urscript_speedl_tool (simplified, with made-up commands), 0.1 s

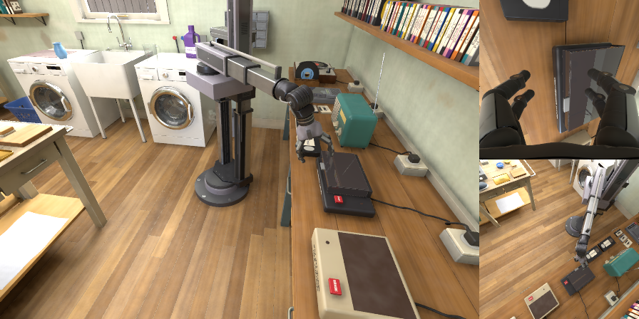R 304 528 753, 39 92 -7, 90 -40 -15, 90, tips 18 -53 147, 18 53 147, -18 53 147, -18 -52 147. Camera 610, 0 59 81, 100 0 0

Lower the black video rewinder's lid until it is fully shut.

speedl(in_tool([0.000, 0.022, -0.081, -0.64, 0.00, 0.00]), a=5)
rq_move(11)
set_thumb([0.000, -0.059, -0.004])
set_index([0.000, 0.059, -0.005])
set_middle([0.000, 0.060, -0.005])
set_ring([0.000, -0.058, -0.004])
